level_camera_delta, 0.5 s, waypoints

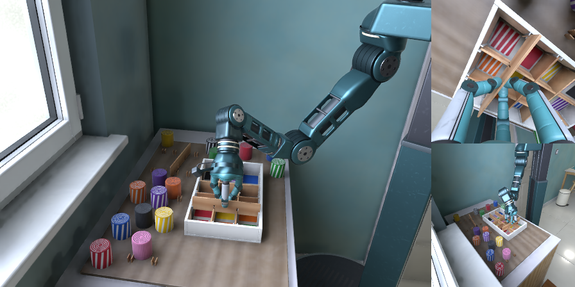R 46 622 835, 0 100 0, 8 0 100, 0, tips 0 -11 151, 6 3 152, -5 3 151. Base. Camera 707, 1 46 89, 100 -3 0

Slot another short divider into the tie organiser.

R499510500499500499535t500527482i467481468m531481469 B500500500
